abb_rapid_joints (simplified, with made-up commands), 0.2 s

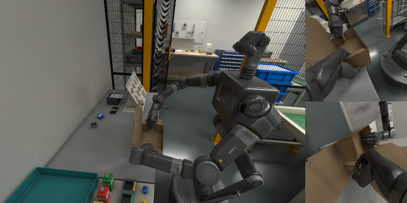R joints 60 40 -81 92 86 -38 -70, 496 -81 851, 46 9 -88, -19 98 0, 0, tips 17 37 106, 19 50 108, 7 45 63, -10 43 56, -22 42 51. L joints 41 23 -31 61 85 -94 -73, 451 160 822, -27 -15 -95, 2 99 -16, 3, tips 16 -40 122, 19 -58 124, 4 -59 123, -12 -59 121, -28 -60 109. Torso joints 341. Base. Camera 451 715 1523, 3 -87 -49, -100 -6 5
T_ROB_R: MoveAbsJ [60.1,40.1,-80.7,91.6,86.3,-37.8,-69.6], v10, fine, tool0;
T_ROB_R: g_MoveTo 0.0;
T_ROB_R: Set_thumb [16.8,36.6,105.8];
T_ROB_R: Set_index [19.5,50.2,108.2];
T_ROB_R: Set_middle [6.7,45.1,62.7];
T_ROB_R: Set_ring [-9.9,42.9,55.8];
T_ROB_R: Set_little [-21.8,42.0,50.7];
T_ROB_L: MoveAbsJ [40.9,23.5,-30.7,60.7,84.7,-94.4,-72.6], v10, fine, tool0;
T_ROB_L: g_MoveTo 3.2;
T_ROB_L: Set_thumb [16.4,-40.3,122.1];
T_ROB_L: Set_index [19.1,-58.3,124.3];
T_ROB_L: Set_middle [4.4,-58.8,123.0];
T_ROB_L: Set_ring [-12.0,-59.0,121.1];
T_ROB_L: Set_little [-27.6,-60.3,109.0];
Set_torso [341.0];
Set_base [0.0,0.0,0.0];

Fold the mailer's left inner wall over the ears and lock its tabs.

T_ROB_R: MoveAbsJ [60.0,40.1,-80.9,91.5,86.1,-37.8,-69.5], v20, fine, tool0;
T_ROB_R: g_MoveTo 0.5;
T_ROB_R: Set_thumb [19.8,50.6,97.7];
T_ROB_R: Set_index [22.3,36.3,97.5];
T_ROB_R: Set_middle [6.7,44.3,63.3];
T_ROB_R: Set_ring [-10.0,43.2,55.7];
T_ROB_R: Set_little [-21.0,41.1,51.3];
T_ROB_L: MoveAbsJ [41.0,22.5,-30.2,56.5,85.4,-94.0,-73.5], v100, fine, tool0;
T_ROB_L: g_MoveTo 0.0;
T_ROB_L: Set_thumb [21.1,-73.9,102.4];
T_ROB_L: Set_index [19.8,-41.3,116.9];
T_ROB_L: Set_middle [4.1,-53.8,121.3];
T_ROB_L: Set_ring [-12.0,-56.0,120.1];
T_ROB_L: Set_little [-27.5,-59.1,108.9];
